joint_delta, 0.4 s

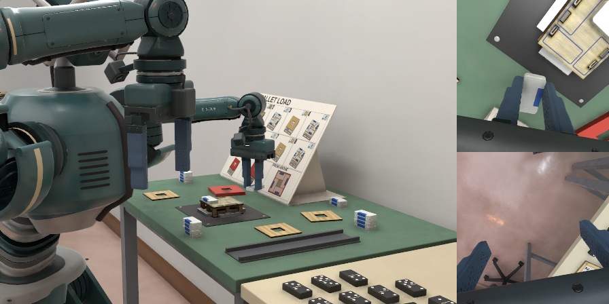R joints 146 51 -114 111 -51 98 -124, 353 -221 272, 0 0 -100, 0 100 0, 110. L joints 94 124 -88 118 -90 95 -112, 189 551 70, 1 0 -100, -96 27 -1, 25. Torso joints 302. Base. Camera 775 -974 456, -39 90 -18, 92 39 0

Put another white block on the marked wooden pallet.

R498500499501498498500500 L510672502610500515206491 T501 B500500500
